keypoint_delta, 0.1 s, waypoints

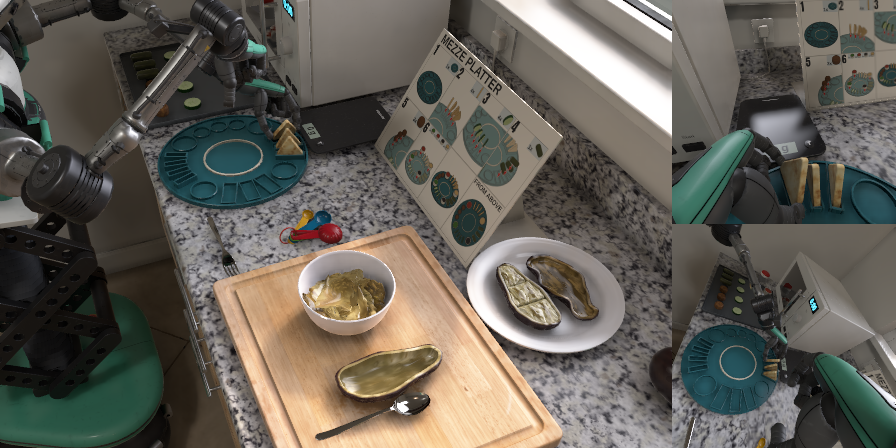R -178 683 1087, 0 100 0, 12 0 99, 29, tips 16 16 107, 16 78 108, 6 43 75, -10 41 66, -21 39 59. L -123 934 1343, 28 83 -49, -88 2 -48, 33, tips 15 -14 124, 15 -80 125, 6 -45 63, -10 -43 56, -22 -42 51. Base. Camera 973, 0 67 74, 100 0 0

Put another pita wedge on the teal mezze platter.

R500499500501500505500500496t500501500m500500500r500500499l500500500 L493518509527480485501480471t499488499i501512499m500500500r500501500l500500500 B500500500
